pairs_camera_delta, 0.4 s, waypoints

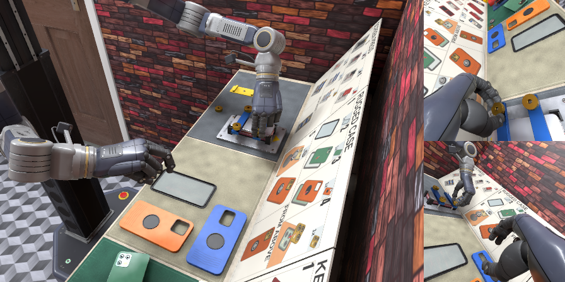R -115 67 679, 53 53 66, 80 -58 -18, 37, tips 15 20 125, 24 73 125, 6 73 125, -10 40 66, -21 39 59. L 130 -33 897, 3 75 67, 12 -66 74, 17, tips 16 -31 124, 24 -64 125, 6 -63 124, -10 -43 56, -22 -42 51. Base. Camera 635, -3 -75 -66

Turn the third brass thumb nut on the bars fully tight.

R: position x=+0 y=+0 z=+0 grip=-1 thumb thumb_x=+0 thumb_y=+0 thumb_z=+0 ring ring_x=+0 ring_y=+1 ring_z=+0 little little_x=+0 little_y=+0 little_z=+0 | L: position x=-1 y=+0 z=-2 rotation rx=-0.1 ry=+18.6 rz=+16.7 grip=-15 thumb thumb_x=+0 thumb_y=-20 thumb_z=-7 index index_x=-2 index_y=+12 index_z=-4 middle middle_x=+0 middle_y=+9 middle_z=-4 ring ring_x=+0 ring_y=+0 ring_z=+0 little little_x=+0 little_y=+0 little_z=+0 | base forward=+0 left=+0 turn_left=+0.0
